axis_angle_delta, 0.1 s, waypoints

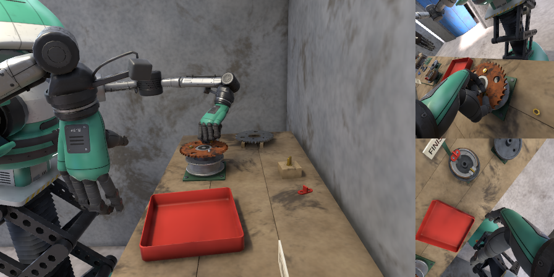R 451 -337 1045, 1 75 -67, -1 -67 -75, 96, tips 15 -12 123, 21 106 124, 4 106 125, -13 107 122, -28 104 102. L 567 167 912, 1 0 -100, 64 76 1, 3, tips 17 -33 106, 19 -58 108, 7 -43 74, -10 -40 66, -21 -39 60. Base. Camera 654 -775 1249, -10 94 -32, 99 8 -7

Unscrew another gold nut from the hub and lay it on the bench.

right position: 0.1 0.0 0.0; rotation: 0.32 -0.37 -0.87 0.4; thumb: 0.0 0.0 0.0; index: 0.0 0.0 0.0; ring: 0.0 0.0 0.0; little: 0.0 0.0 0.0
left position: 0.1 0.1 -0.1; rotation: -0.01 0.00 1.00 30.0; gripper: 0.0; thumb: 0.1 -0.7 -0.3; index: 0.1 0.7 -0.4; middle: 0.0 0.0 -0.3; ring: 0.0 0.0 -0.3; little: 0.0 0.0 -0.3
base: 0.0 0.0 0.0
